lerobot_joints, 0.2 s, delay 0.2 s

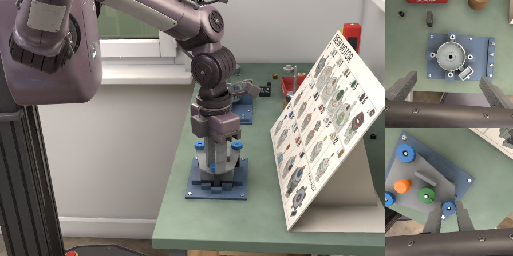R joints -26 134 16 121 -54 23 -65, 409 -313 69, 0 0 -100, 50 -86 0, 24. L joints 142 47 -125 131 -66 13 -19, 429 167 146, 29 -5 -95, -16 -99 0, 110. Torso joints 631. Base. Camera 363 -1192 571, 0 90 -43, 100 -2 -4
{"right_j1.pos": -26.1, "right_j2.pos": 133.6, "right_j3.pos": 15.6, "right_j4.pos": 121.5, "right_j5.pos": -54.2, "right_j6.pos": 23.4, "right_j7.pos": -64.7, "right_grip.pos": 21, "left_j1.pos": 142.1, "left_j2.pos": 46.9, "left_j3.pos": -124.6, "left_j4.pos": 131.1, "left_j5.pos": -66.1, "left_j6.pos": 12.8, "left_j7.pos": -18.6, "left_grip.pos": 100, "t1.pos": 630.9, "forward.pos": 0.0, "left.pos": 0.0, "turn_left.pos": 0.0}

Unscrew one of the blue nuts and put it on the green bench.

{"right_j1.pos": -26.3, "right_j2.pos": 133.2, "right_j3.pos": 16.1, "right_j4.pos": 121.4, "right_j5.pos": -54.8, "right_j6.pos": 23.4, "right_j7.pos": -119.0, "right_grip.pos": 0, "left_j1.pos": 142.2, "left_j2.pos": 46.9, "left_j3.pos": -124.6, "left_j4.pos": 131.1, "left_j5.pos": -66.2, "left_j6.pos": 12.8, "left_j7.pos": -18.6, "left_grip.pos": 100, "t1.pos": 630.7, "forward.pos": 0.0, "left.pos": 0.1, "turn_left.pos": 0.0}
